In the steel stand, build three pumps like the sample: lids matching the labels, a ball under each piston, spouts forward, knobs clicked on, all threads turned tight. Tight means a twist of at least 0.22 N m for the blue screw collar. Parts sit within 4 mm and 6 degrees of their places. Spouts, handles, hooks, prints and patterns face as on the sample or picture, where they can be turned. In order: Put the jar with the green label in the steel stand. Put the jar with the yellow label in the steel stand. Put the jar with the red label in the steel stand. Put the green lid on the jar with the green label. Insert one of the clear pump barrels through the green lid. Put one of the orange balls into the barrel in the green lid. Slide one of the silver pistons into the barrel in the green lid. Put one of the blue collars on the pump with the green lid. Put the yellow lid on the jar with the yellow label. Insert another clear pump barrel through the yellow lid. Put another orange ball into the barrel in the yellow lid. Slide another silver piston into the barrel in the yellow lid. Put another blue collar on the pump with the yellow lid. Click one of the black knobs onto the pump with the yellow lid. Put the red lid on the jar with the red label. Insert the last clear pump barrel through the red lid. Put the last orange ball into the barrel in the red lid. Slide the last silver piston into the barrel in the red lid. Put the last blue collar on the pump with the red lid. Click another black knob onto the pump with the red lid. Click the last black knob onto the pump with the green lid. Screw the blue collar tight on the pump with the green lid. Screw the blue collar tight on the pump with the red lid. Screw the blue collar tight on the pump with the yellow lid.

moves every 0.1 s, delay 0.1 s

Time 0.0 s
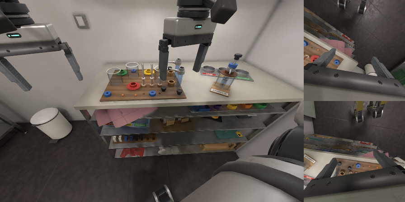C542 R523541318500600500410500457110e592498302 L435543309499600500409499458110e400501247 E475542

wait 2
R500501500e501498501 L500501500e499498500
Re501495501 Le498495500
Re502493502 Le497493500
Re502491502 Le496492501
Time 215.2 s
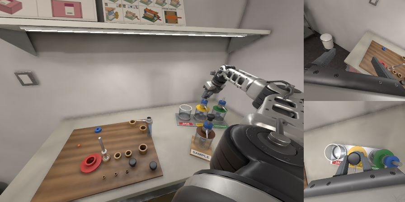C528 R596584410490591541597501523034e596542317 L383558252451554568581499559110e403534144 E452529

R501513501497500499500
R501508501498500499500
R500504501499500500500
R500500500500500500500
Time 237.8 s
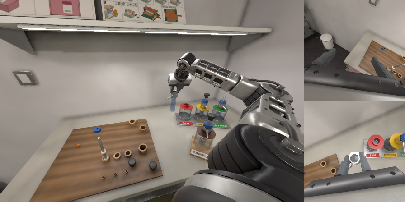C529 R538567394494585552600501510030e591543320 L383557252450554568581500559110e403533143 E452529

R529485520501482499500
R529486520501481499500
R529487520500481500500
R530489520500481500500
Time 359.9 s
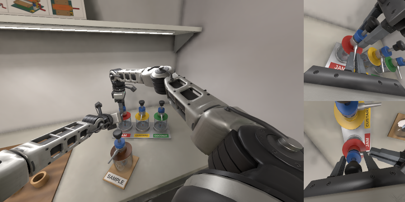C529 R456594383500600500521500402054e513533339 L456600370519554582595467500006e434552255 E452529

R500500500500445500500
R500500500500445500500
R500500500500445500500
R500501500500445500500e498499500
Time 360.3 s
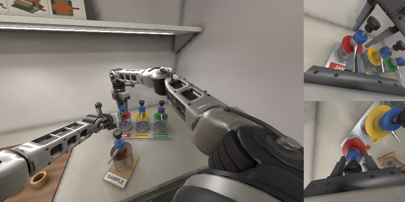C529 R456594384500600500586500449054e513534339 L456600370519553582595467500006e434552255 E452529

R500500500500445500500
R499499500500445500500
R500500500500445500500
R500500500500445500500
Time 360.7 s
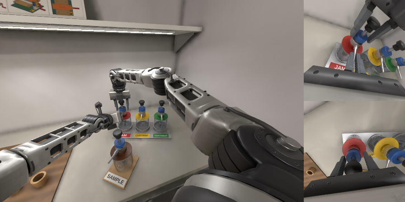C529 R456594383500600500596500528054e513534339 L456600370519553582595467500006e434552255 E452529

R500500500500446500500
R500500500500446500500
R500501500500445500500
R500500500500445500500
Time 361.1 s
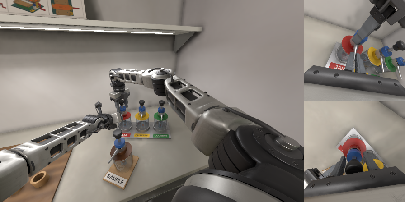C529 R456594383500600500545500589054e513535339 L456600370519553582595467500006e434552255 E452529

R500500500500445500500
R500500500500445500500
R500500500500445500500
R500500500500445500500
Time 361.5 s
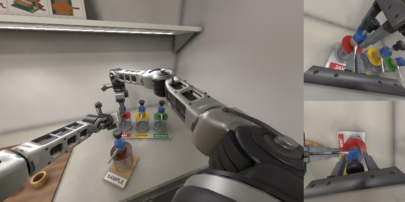C529 R456594383500600500465500594054e513536340 L456600370519553582595467500006e434552255 E452529

R500500500500445500500
R500500500500446500500
R500500500500446500500
R500500500500445500500e500498500
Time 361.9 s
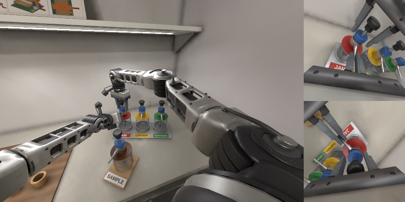C529 R456594383500600500408500539054e513537340 L456600370519553582595467500006e434552255 E452529

R500501500500445500500
R500500500500445500500
R500500500500445500500
R500500500500458500500
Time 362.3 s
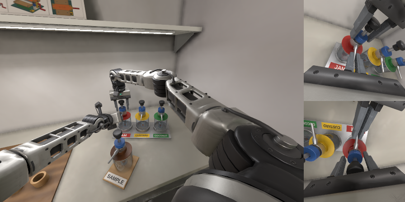C529 R456594383500600500409500458054e514537340 L456600370519553582595467500006e434552255 E452529

R500500500500479499500
hold
R500500500500500500500
R500500500500501500460
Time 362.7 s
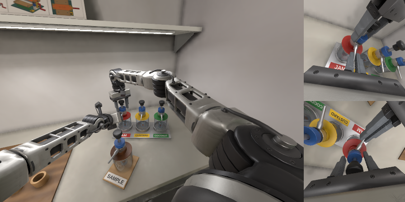C529 R456594383500600500425501434054e513537340 L456600370519553582595467500006e434552255 E452529

R500500500500500500460
R500500500500500500460
R500500501500500500490
R500500501500513500490
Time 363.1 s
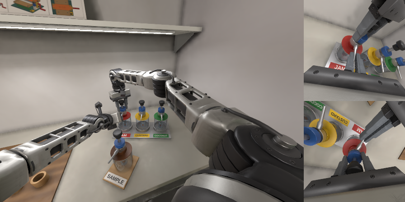C529 R456594383500600500425500434040e513537340 L456600370519553582595467500006e434552255 E452529

R500501500500535500490
R501501501500550500500
R501501501500554500500
R501501501500555500500
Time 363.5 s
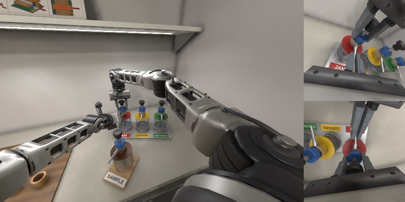C528 R456594383500600500402500482041e513537340 L456600370519553582595468500006e434552256 E452529

R501501501500555500500
R501501501500555500500
R501501501500555500500e500495500
R501501501500555499500 L498500500499499500500
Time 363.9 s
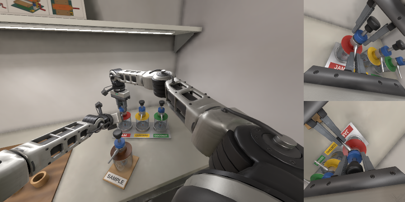C529 R455594383500600500420500560041e513537340 L457600370519553582595468499006e434552255 E452529

R501501501500555499500 L498500500
R502501501501556499500
R502501500501556499500
R502501500500555499500
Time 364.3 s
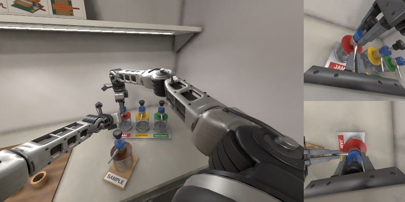C529 R455594383500600500490500599041e513536339 L457600369519554582595467499006e434552255 E452529

R501501500500555499500
R501501500500555499500
R501501499500555499500
R501501499500555499500
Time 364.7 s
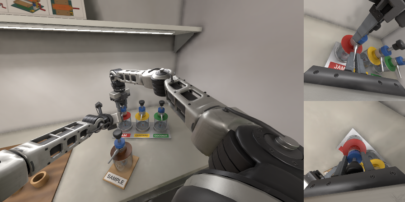C529 R455594384500600500566500575041e513535339 L457600369519554582594467499006e434552255 E452529

R501501499500555499500
R501501499500555499500
R501501498500555500500
R500501498499555500500
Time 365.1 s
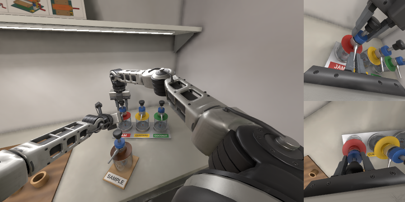C529 R456595384500600501600500503041e513535339 L457600369519554582594467500006e434552255 E452529

R500501498499554499500e497496498
R500501498499554499500
R500501498499555500500
R500501499499555500500
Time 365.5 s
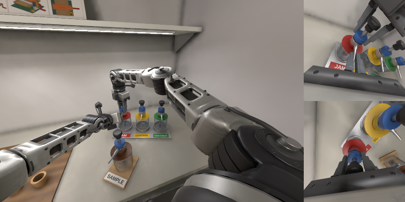C528 R456595384500600501577501436041e513534339 L456600369519554582595467500006e434552255 E452529

R500501499499555500500
R499501499499555500500
R500501499499555500500
R500501500500543500500
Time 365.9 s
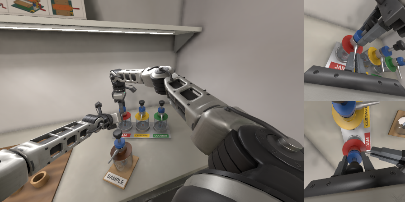C528 R456595384500600500495500400041e513533339 L456600369518554582595468500006e434552256 E452529

R500501500500521500500
hold
hold
R500500500499500500513
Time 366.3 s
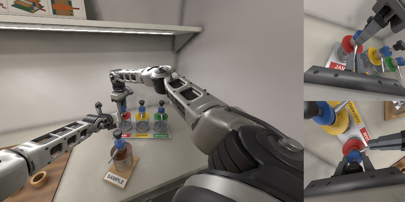C528 R456595383500600501467501406041e512533339 L456600369518554582595468500006e434552256 E452529

hold
hold
hold
R500500501500496500500
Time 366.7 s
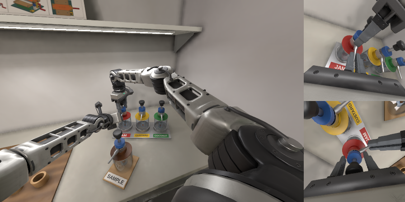C529 R456595383500600500467500406054e512533339 L456600369518554582595468500006e434552255 E452529

R500500501500477500500
R500500500500457500500
R500500499500448500500
R500501500500446500500
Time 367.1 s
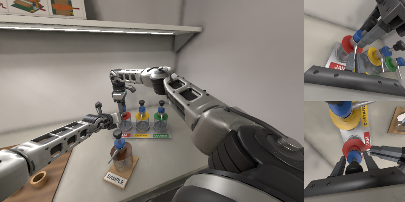C529 R456595383500600500510500400054e512533339 L456600370518554582595468500006e434552255 E452529

R500500500500446500500
R500500500500446500500
R500500500500445500500
R500500500500445500500
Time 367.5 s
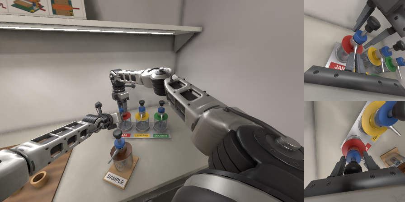C529 R456595383500600500579499438054e512535339 L456600370518554582595468500006e434552256 E452529

R500500500500446501500e501499501
R500500500500446501500
R500500500500446500500
R500500500500446500500
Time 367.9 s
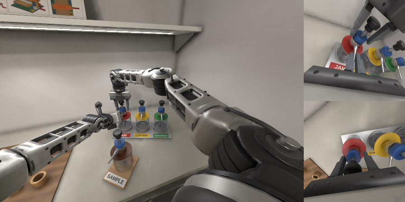C529 R456595383500600500599500515054e513534339 L456600370518554582595468500006e434552255 E452529

R499500500500445500500
R500500500500445500500
R500500500500446500500
R500500500500446500500
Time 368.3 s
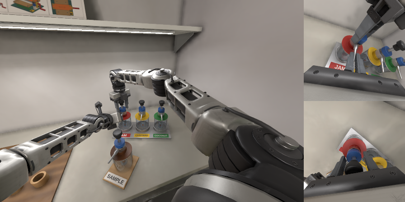C529 R456595383500600500557500582054e513535339 L456600370518554582595468500006e434552255 E452529

R500500500500446500500
R500500500500446500500
R500500500500446500500
R500500500500445500500
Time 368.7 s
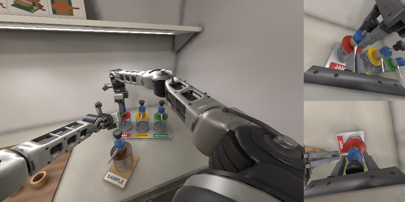C529 R456595383500600500479500598054e513536340 L456600370518554582595468500006e434552255 E452529

R500500500500445500500
R500500500500446500500e500498500
R500500500500446500500
R499500500500449500500
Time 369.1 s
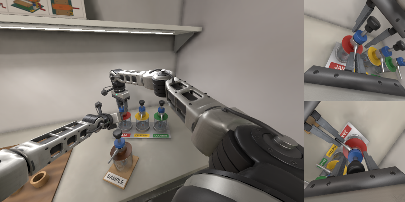C529 R456595383500600500415500552054e513536340 L456600370518554582595468500006e434552255 E452529

R500501500500468500500
R500500500
hold
R500500500499500500460
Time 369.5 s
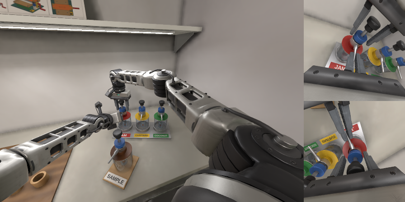C529 R456595383500600500401500516054e513537340 L456600370518554582595468500006e434552255 E452529

R500500500500500500460
R500500500500500500460
R501500500500500500490
R501500500500504500490
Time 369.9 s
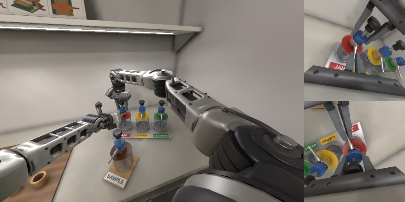C529 R456595383500600500401500516041e513537340 L456600369519554582595468500006e434552255 E452529

R501501500500521499490
R501501500500540499500
R501501500500549500500
R501501500500550500500
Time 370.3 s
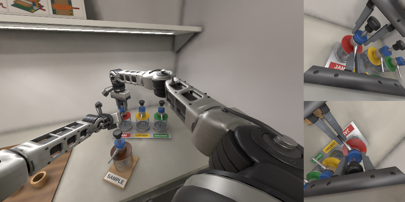C529 R456595383500600500415500553041e513537340 L457600369519554582595467500006e434552255 E452529

R501501500500550500500
R501501500500550499500
R501501500500551499500
R501501500500551499500
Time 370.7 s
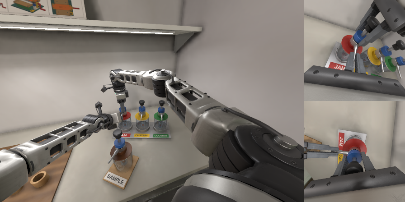C529 R456595383500600500474500596041e513536340 L457600369519554582595467500006e434552255 E452529

R501501500500550500500e500495500
R501501500500550500500
R501501500500550499500
R501501500500550499500
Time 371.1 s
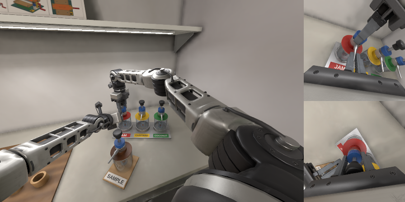C529 R456595384499600500547501588041e513535340 L457600369519554582595468499006e434552255 E452529

R501501500500551499500
R501501500500551499500
R500501500500550499500
R500501500500547499500
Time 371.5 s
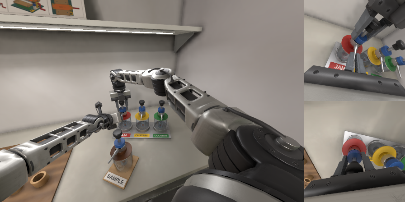C529 R456595384500600500594500533041e513535339 L456600369519554582595468499006e434552255 E452529

R500501500500530500500
R501500500501511500500
hold
R499500500500503500500
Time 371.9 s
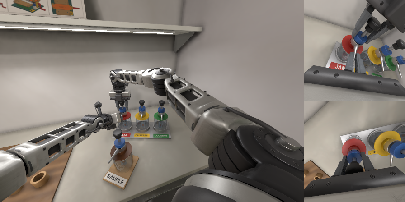C529 R456595383500600500600500500041e513535339 L456600369520554582595468498007e433552255 E452529

hold
hold
R499500500500501500500 L500500501
R499500500500500500500 L500500501500498500500
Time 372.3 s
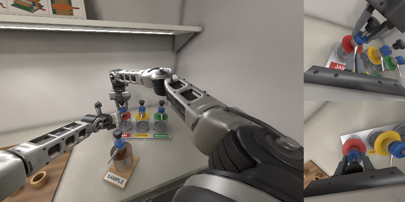C529 R456595383501600500600499501041e512535339 L456600369520554582595468499007e433552255 E452529

L499500501
hold
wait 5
R499500501501501500518 L499500502500499500524
hold
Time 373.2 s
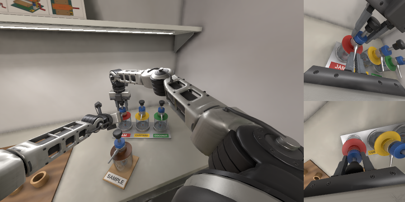C529 R456595383501600500600499502041e512535339 L456600369519554582595468499006e433551255 E452529

R500500500500501500500
hold
hold
hold
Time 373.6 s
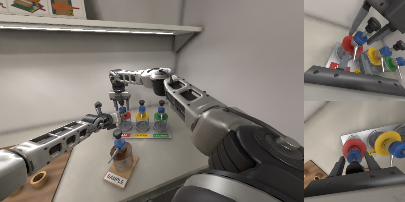C529 R456595383501600500600499501059e512535339 L456600369518554582595468500030e434552255 E452529

hold
hold
L501500499
hold
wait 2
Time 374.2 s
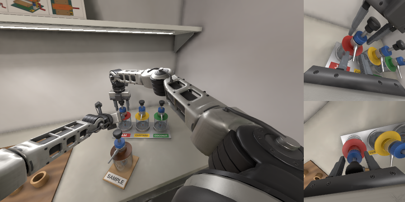C529 R456595383501600500600499501059e512535339 L456600369518554582595468500030e434551255 E452529

R500490500 L498495493
R500478500 L497489485e478481492
R500465500 L496483482e475480489
R500458499 L497478484
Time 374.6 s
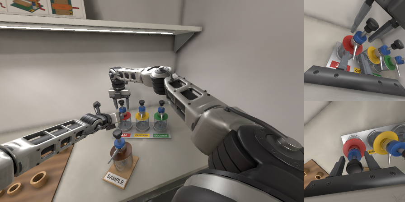C529 R456591383500600500600500501059e512533339 L455598366518554582595468500030e429547254 E452529

R500457500 L497472490
R500464500 L498471495
R500479500 L498479498
R500493500 L499490499
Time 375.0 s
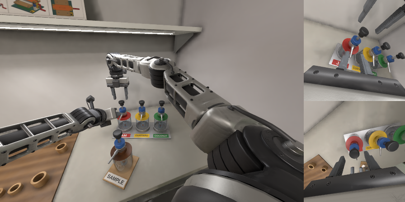C528 R456574383500600500600500501059e510526337 L454587362518554582595468500030e422538250 E452529

L499496500
hold
L500500500
hold
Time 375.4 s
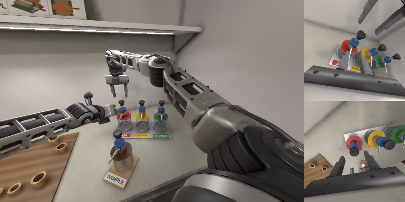C529 R456572383501600500600499501059e510525337 L454584361518554582595468500030e422537249 E452529

hold
hold
B500500495
B500500482
L501500501 B500500464
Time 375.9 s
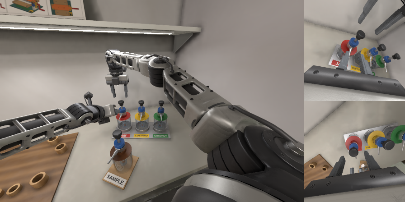C528 R456572383501600500600499501059e509525337 L454584361518554582595468500030e422537249 E452529

R502500501 L502500501 B500500449
R503500501 B500500443
L501500500 B500500446
B500500456
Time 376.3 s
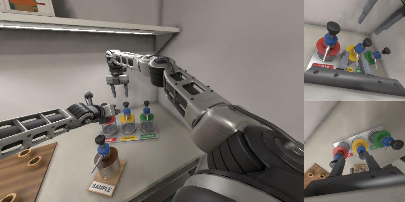C529 R456572384501600500600499501059e507525337 L454584361518554582595468500030e421537247 E452529

B500500473
R498500499
R497500499 L497500499
hold
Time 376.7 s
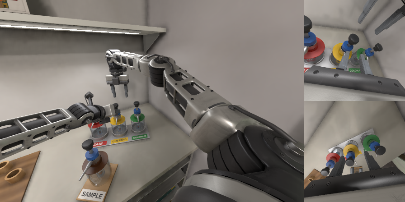C529 R456572383500600500600500501059e510525337 L454584361518554582595468500030e422537250 E452529

hold
hold
hold
hold
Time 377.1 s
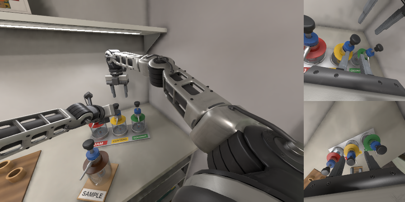C529 R456572383501600500600499501059e509525336 L453584361518554582595468500030e421537249 E452529

R499496498500497500500 L500498499499500497500
R498492495500493500500 L500496498498500494500
R494491489500489500500 L498498495497500490500
R491494484500486500500 L496502493496499488500
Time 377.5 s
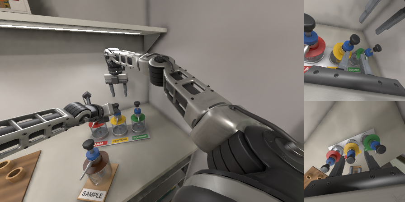C529 R455570382501600500600499508059e510524336 L454583361522555581593462501030e421538249 E452529

R490499483500486500500 L495505492495499486500
R491505484500486500500 L496507491494500484500
R493511488500487501500 L496508491494500484500
R496515493500488501500 L496509491493499484500
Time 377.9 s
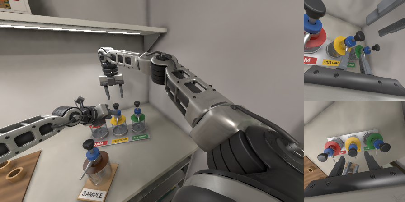C529 R451570375501600501596499529059e511523337 L452585357533555577582443505030e416545246 E452529

R499514497499491500500 L498509491492499484500
R499510499499493500500 L498510492493500485500
L497515494495500489500
R500502500 L498520497496500494500
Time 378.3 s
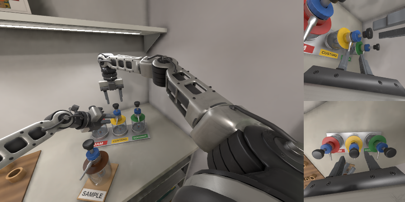C529 R450575373500600500591500541059e512525338 L451590353545554571567427513030e414553243 E452529

L502518503
L506513507
L504507506500500500500
L501502502
